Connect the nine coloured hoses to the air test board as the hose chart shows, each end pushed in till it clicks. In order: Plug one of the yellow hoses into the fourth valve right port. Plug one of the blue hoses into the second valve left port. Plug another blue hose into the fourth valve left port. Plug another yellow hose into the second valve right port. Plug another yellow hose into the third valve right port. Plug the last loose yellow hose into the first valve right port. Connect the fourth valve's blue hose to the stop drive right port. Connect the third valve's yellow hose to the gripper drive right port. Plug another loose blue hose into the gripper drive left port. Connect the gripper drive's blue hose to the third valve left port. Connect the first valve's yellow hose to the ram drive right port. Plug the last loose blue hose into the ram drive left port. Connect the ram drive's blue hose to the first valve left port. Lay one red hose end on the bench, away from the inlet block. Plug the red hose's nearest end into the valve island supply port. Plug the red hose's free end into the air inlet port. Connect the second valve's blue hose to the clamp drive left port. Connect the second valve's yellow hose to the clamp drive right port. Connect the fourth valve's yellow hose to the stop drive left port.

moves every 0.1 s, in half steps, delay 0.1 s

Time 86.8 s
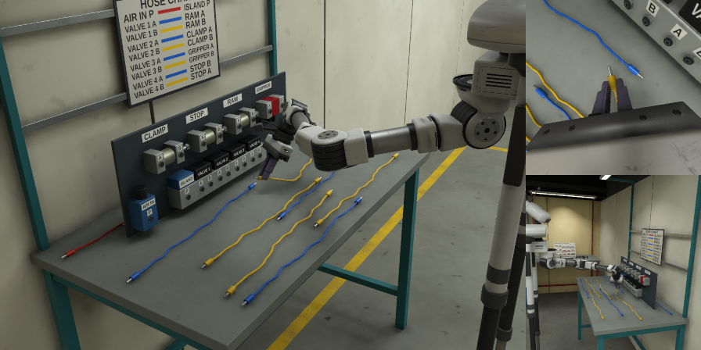C524 R491678650452586484468500595012e536627570

R514490546500538500500
R514492546500538500500e499490506
R512494546502538500500e498490508
R511494548502538500500e499490506
R511494548500538500500
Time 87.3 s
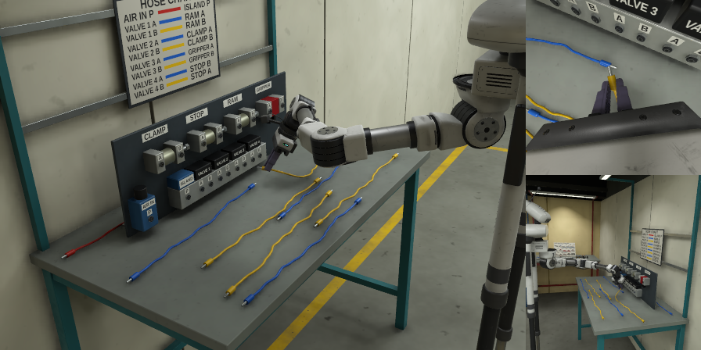C524 R494676662449586501502500600012e536624572

R511496548500536500500
R512498546500536500500
R512498546500538500500
R509498547500538500500
R509502549502536500500e500494510
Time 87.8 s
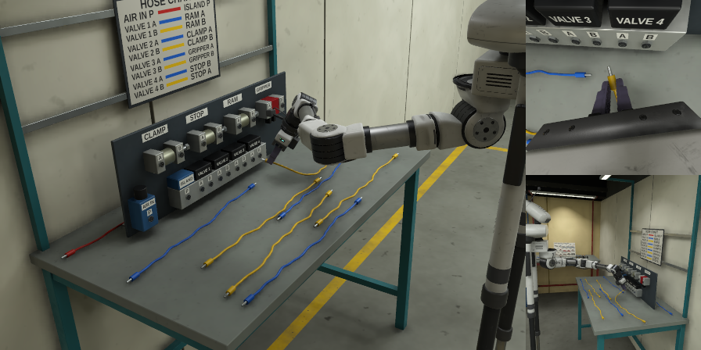C524 R497675675453586517536501593012e536624574

R507504547502536500500
R504506544500534500500
R501512537500522500500
R499516529500510500500
R499510514
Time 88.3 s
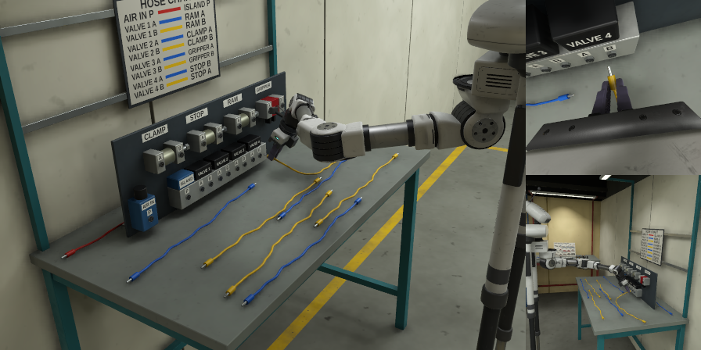C524 R498678685458586528556500583012e536625579

R499502504
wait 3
R500500500
hold
hold
R498502501492500490500
R495502505485500478500
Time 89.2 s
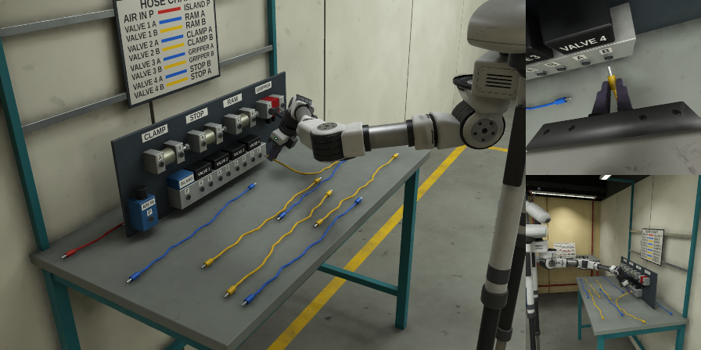C524 R498678686460588527557500583012e536625581

R494500507482500473500
R495500505483500475500
R495500505489500485500
R495500505
R492500506
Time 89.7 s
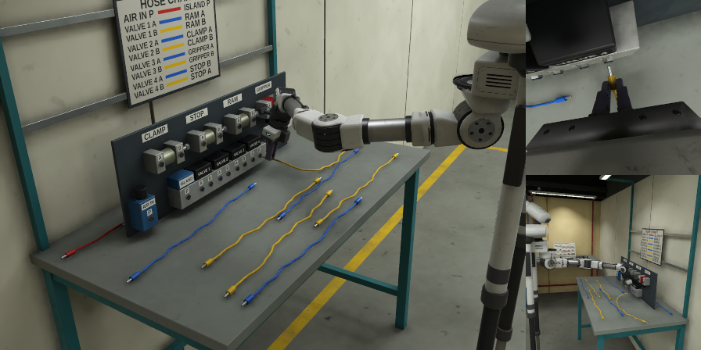C524 R497678688476596516557500582012e538623592

R488500505500500500500
R490500506
R490500508
hold
R488500507
